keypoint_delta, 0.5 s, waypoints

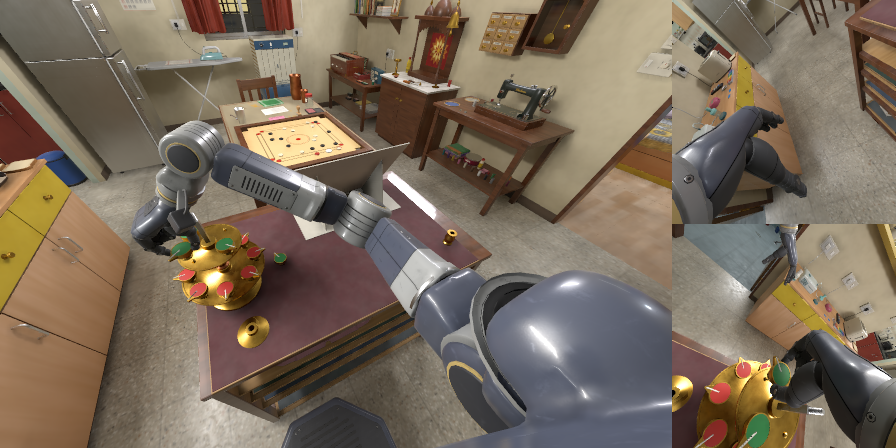R -321 363 289, -5 99 13, -95 0 -32, 22, tips 15 20 124, 14 69 126, 6 45 63, -11 42 56, -22 41 51. L -669 462 44, 0 100 0, 50 0 -87, 96, tips 15 12 123, 21 -106 124, 4 -106 125, -13 -107 122, -28 -104 102. Base. Head -25 45. Camera 1445, 0 71 71, 100 0 0

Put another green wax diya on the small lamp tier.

R503519503486499495515500504t501514497i502486497m500500500r500500500l500500500 L500500500500500500500500500 B500500500
